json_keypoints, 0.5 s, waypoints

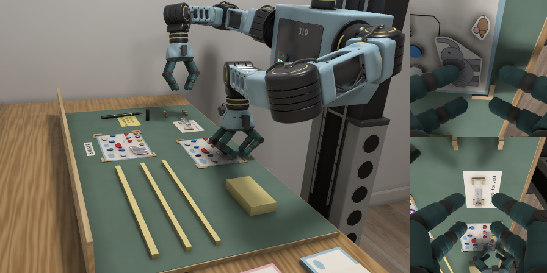R 337 -278 132, -1 26 -97, -100 0 0, 28, tips 19 -22 131, 19 22 131, -19 22 131, -19 -22 131. L 286 39 16, -1 12 -99, -100 -8 0, 35, tips 19 26 110, 19 -25 110, -19 -19 108, -19 18 108. Base. Camera 737 875 451, -36 -85 -37, -93 37 5
{"right": {"points": [337.8, -309.0, 247.7, 361.2, -277.9, 131.7, 313.1, -278.1, 131.9], "thumb": [18.8, -22.3, 131.3], "index": [18.6, 22.0, 131.0], "middle": [-18.6, 21.7, 131.3], "ring": [-18.6, -21.7, 131.3]}, "left": {"points": [287.5, 25.2, 135.0, 259.0, 37.2, 15.9, 313.3, 41.7, 15.9], "thumb": [18.6, 25.7, 109.9], "index": [18.6, -25.1, 109.9], "middle": [-18.6, -18.8, 108.3], "ring": [-18.6, 18.4, 108.3]}, "base": [0.0, 0.0, 0.000]}

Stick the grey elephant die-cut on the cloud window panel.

{"right": {"points": [337.7, -309.0, 247.6, 361.1, -277.9, 131.6, 313.1, -278.1, 131.8], "thumb": [18.8, -22.7, 131.5], "index": [18.6, 21.7, 130.9], "middle": [-18.6, 21.6, 131.4], "ring": [-18.6, -21.6, 131.3]}, "left": {"points": [282.0, 24.4, 133.2, 254.0, 36.6, 14.2, 306.8, 40.9, 14.0], "thumb": [18.6, 25.0, 108.9], "index": [18.6, -24.8, 109.1], "middle": [-18.6, -23.9, 108.6], "ring": [-18.6, 23.3, 108.7]}, "base": [0.0, 0.1, 0.000]}
